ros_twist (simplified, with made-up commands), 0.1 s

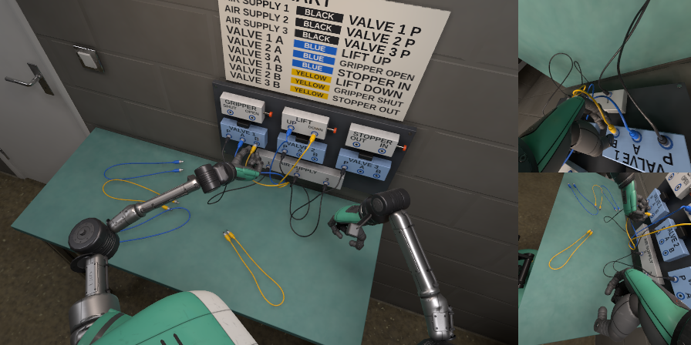R 523 -208 222, -23 -21 -95, 46 84 -30, 12, tips 17 28 107, 17 66 108, 7 44 74, -10 41 66, -21 39 59. L 721 133 229, 100 0 0, 0 59 81, 16, tips 15 -32 124, 24 -63 126, 6 -63 125, -10 -40 66, -22 -39 60. Base. Camera 50 -138 1104, 56 20 -80, 34 -94 -1

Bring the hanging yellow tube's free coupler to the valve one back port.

right_twist: {linear: {x: 0.000, y: 0.000, z: 0.000}, angular: {x: 0.00, y: 0.00, z: 0.00}}
right_gripper: {position: 0.012}
right_thumb: {thumb_x: 0.000, thumb_y: 0.000, thumb_z: 0.000}
right_index: {index_x: 0.000, index_y: 0.000, index_z: 0.000}
right_middle: {middle_x: 0.000, middle_y: 0.000, middle_z: 0.000}
right_ring: {ring_x: 0.000, ring_y: 0.000, ring_z: 0.000}
right_little: {little_x: 0.000, little_y: 0.000, little_z: 0.000}
left_twist: {linear: {x: 0.005, y: 0.004, z: -0.002}, angular: {x: 0.00, y: 0.00, z: 0.00}}
left_gripper: {position: 0.005}
left_thumb: {thumb_x: 0.000, thumb_y: 0.000, thumb_z: 0.000}
left_index: {index_x: 0.003, index_y: 0.012, index_z: 0.003}
left_middle: {middle_x: 0.000, middle_y: 0.000, middle_z: 0.000}
left_ring: {ring_x: 0.000, ring_y: 0.000, ring_z: 0.000}
left_little: {little_x: 0.000, little_y: 0.000, little_z: 0.000}
cmd_vel: {linear: {x: 0.000, y: 0.000}, angular: {z: 0.00}}
